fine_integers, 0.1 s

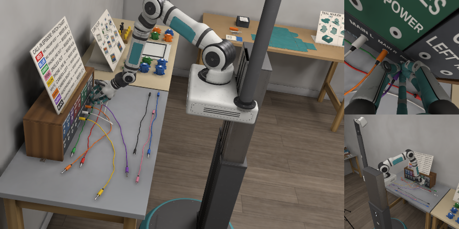R 643 -207 75, 71 1 -70, -20 -95 -22, 7, tips 0 -10 146, 11 -3 146, 5 8 146, -7 14 148, -13 -8 147. Camera 221 1493 1169, 0 -84 -55, -99 -8 13
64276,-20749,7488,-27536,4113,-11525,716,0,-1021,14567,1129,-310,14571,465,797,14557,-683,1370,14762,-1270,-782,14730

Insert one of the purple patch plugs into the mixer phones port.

64992,-20768,7417,-27301,4082,-11941,0,0,-915,14530,894,-197,14455,312,644,14455,-513,575,14456,-737,-264,14426
